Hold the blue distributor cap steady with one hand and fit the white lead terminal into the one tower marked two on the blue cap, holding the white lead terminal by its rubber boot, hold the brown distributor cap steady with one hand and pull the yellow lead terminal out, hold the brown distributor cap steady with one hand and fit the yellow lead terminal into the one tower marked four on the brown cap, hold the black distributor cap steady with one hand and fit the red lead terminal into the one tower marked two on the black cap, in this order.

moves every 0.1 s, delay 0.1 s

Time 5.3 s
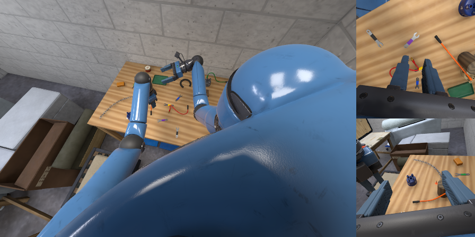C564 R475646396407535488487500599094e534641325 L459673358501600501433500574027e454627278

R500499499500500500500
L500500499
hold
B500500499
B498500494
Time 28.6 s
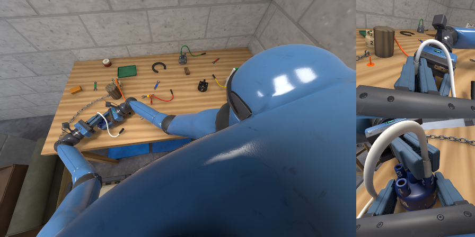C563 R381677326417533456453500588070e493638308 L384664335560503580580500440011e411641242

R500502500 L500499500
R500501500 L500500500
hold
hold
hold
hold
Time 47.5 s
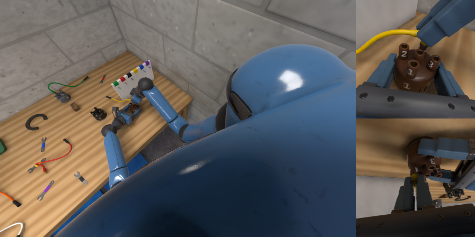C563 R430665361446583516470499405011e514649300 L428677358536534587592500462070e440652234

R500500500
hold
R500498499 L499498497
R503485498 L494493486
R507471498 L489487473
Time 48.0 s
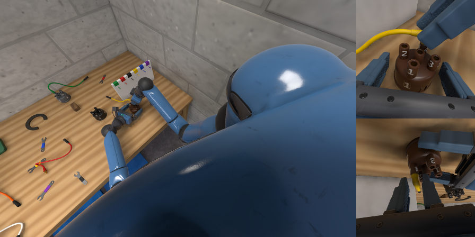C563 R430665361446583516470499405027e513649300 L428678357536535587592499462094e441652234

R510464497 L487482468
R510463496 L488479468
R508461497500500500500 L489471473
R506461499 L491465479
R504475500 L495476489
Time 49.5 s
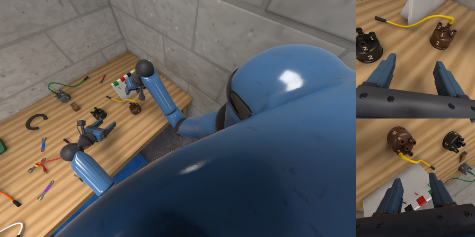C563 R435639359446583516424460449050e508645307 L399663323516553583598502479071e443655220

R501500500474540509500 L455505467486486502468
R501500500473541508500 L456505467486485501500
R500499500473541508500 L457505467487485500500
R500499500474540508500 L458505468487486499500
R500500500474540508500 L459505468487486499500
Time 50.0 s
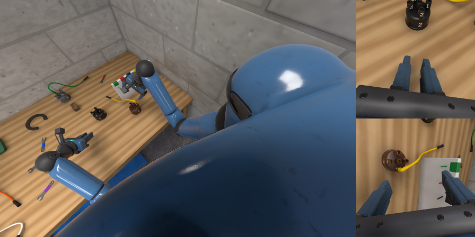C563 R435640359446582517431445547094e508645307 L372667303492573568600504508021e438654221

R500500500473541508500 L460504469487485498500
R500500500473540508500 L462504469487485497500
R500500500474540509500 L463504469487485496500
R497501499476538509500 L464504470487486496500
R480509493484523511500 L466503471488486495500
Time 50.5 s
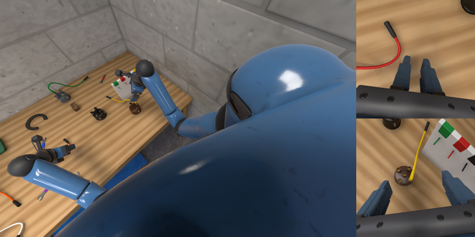C563 R435640359446582517497478598094e508645307 L351669286481587545594503534021e426651225

R461518487495507513500 L468503472488486494500
R453521484500500514500 L469503473488487493500
R452521483501499515500 L471503474488487493500
R453521483501499516500 L473502475488488492500
R453521483501499516500 L476501476488489491500
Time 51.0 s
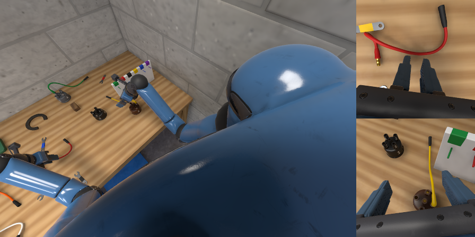C563 R416649353431570517519495598094e510648299 L333671271484597519583503556021e410644230

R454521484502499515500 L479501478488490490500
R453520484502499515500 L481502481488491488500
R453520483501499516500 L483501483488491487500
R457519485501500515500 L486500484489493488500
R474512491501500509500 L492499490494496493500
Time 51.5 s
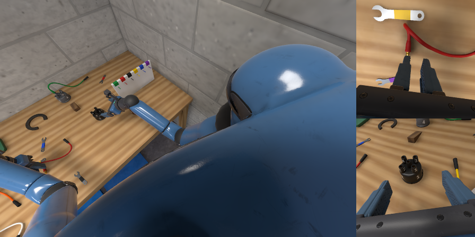C563 R390660344414548516518500598094e508649294 L322673259504600495571500570021e392631235

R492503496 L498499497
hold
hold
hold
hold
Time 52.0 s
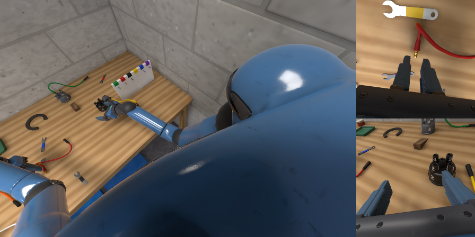C563 R383663341410541517519500598094e506648294 L319672257511599490569500573021e387626235

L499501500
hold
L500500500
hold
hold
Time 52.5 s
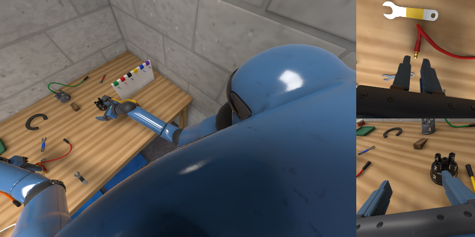C563 R384663341410541517518500598094e506648294 L319673257511599490569500572021e387626235

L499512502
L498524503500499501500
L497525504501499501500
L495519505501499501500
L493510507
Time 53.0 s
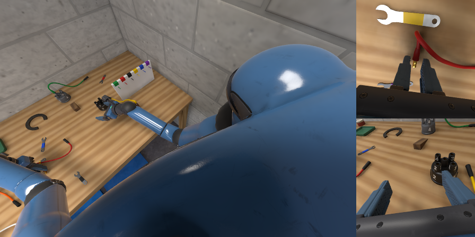C563 R384663341410541517518500598094e506648294 L319681258510599491568500573021e387626236

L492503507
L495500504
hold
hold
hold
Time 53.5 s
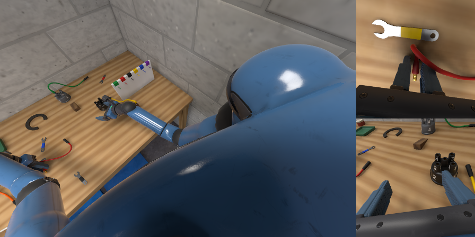C563 R384663341410541517518500598094e506648294 L316684261510599491568500573021e385622237

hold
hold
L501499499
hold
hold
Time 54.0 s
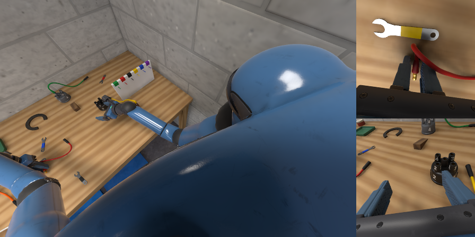C563 R384663341410541517518500598094e506648294 L316684260510599491568500573021e385622237

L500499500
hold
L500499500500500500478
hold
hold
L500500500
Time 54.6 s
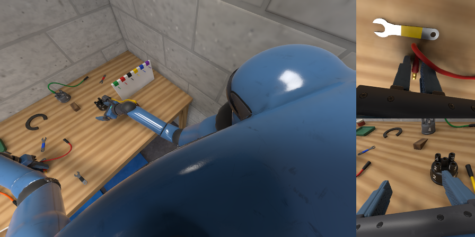C563 R384663341410541517518500598094e506648294 L316683260510599491568500573021e385622237

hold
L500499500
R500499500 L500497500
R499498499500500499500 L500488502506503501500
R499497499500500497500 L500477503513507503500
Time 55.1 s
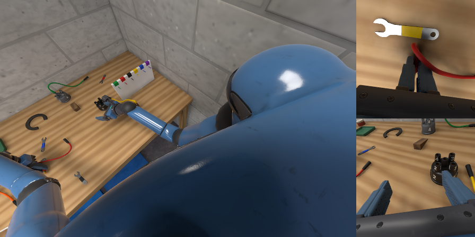C563 R384663341410541517518500598094e506648294 L316682261510599492568499573011e385622237

R500495499500499496500 L502471505516508503500
R500495499499499495500 L505470507517508503500
R500496499499500495500 L508471511517509503500
R500497499499500496500 L511473514517509503500
R500497499499500497500 L513473515517509502500
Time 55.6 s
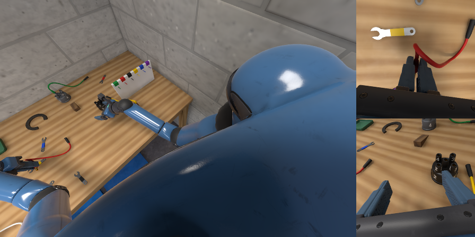C563 R383661341414548516518500598094e503647295 L318667265504598521579484559011e390629231

L515473515517509502500
L515473515517508503500
L516475516517508503500
L517477517517509503500
L518480518517509503500
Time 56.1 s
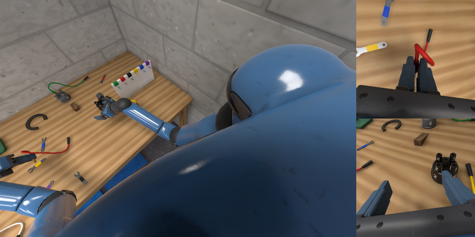C563 R383660341415550515518500598094e503647295 L327653274504586550589474538011e394634227

L519482519517509503500
L520485519517509502500
L522487519517509502500
L523490520517508503500
L525493521517508503500
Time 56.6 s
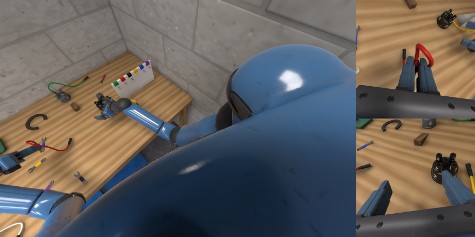C563 R383661341415550515518500598094e503647295 L336645283510569572594470516011e400639224

L526495522517509503500
L526496522517509503500
L526496522517509503500
L527496521517509503500
L527496520517508503500
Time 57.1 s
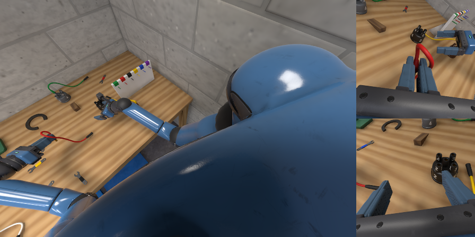C563 R383661341415550515518500598094e503647295 L352641296521542589596476489011e411645223

L527496520517508503500
L527496521517509503500
L526496520516509503500
L526496519516508503500
L527496519517508503500
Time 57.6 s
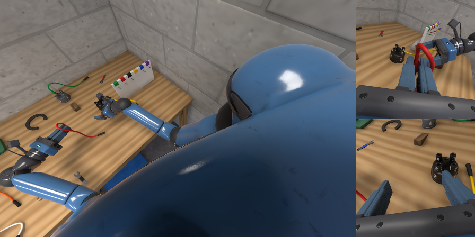C563 R383661341415550515518500598094e503647295 L366639307534514593594489468011e419649224

L526496519517508503500
L518497512511506502500
L507499504
hold
L500500499500500500500
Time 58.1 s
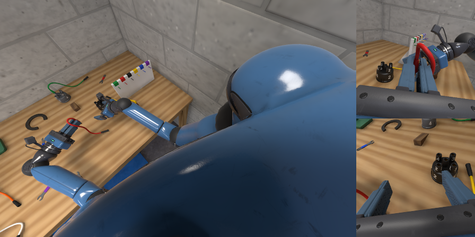C563 R383661341415550515518500598094e503647295 L375638314542498591591500458011e422650226

hold
hold
B502507492
B508520476
B514533460
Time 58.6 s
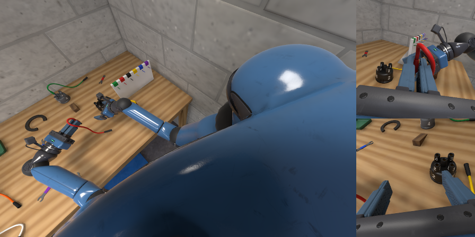C564 R382660341415550515518500598094e502647295 L375638313542498591591500458011e422650225

B517542451
B518543449
B515537456
B510524471
hold
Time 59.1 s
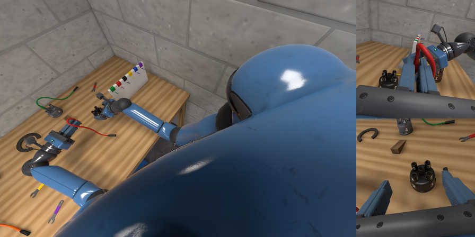C563 R384661341415551515518500598094e506647296 L376639314542497590591499458011e426650226

hold
hold
hold
hold
hold
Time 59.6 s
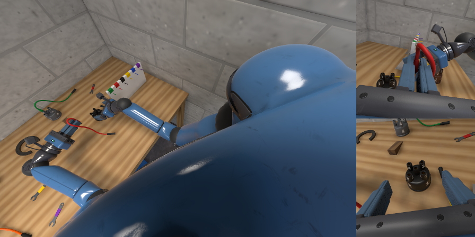C563 R383660341415550515518500598094e502647295 L375638314542498591591500458011e421650226

hold
hold
hold
hold
hold
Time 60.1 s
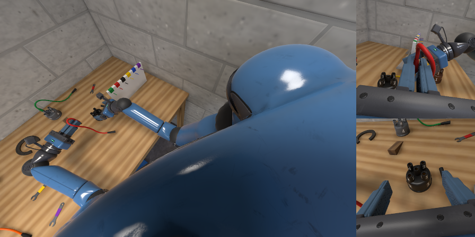C563 R383660341415550515518500598094e502647295 L375638314542498591591500458011e422650226

hold
hold
hold
hold
hold
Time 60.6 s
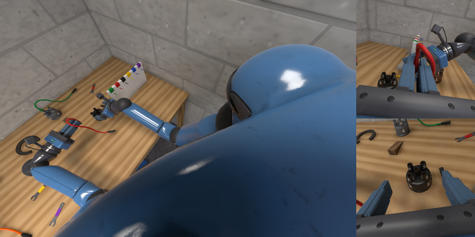C563 R383661341415550515518500598094e503647295 L375638314542498591591500458011e422650226

hold
hold
hold
hold
hold
hold
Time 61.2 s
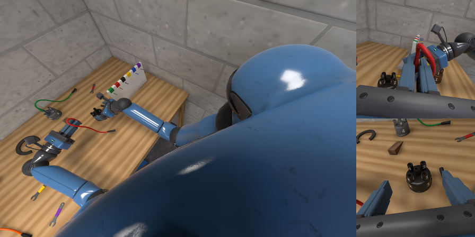C563 R383661341415550515518500598094e503647295 L376638314542498591591500458011e422650226

hold
hold
hold
hold
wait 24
R493514502 L499507501
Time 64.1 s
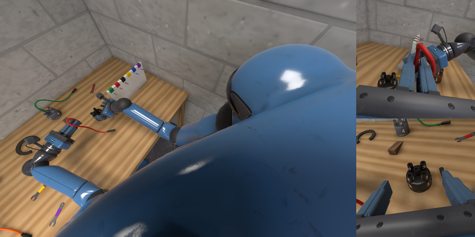C563 R383661341415550515518500598094e503647295 L376638314542498591591500458011e422650226

R485528504 L498514503
R482530504 L498517504
R482525504 L497517504
R483519503 L497516504
R484514503 L498515504
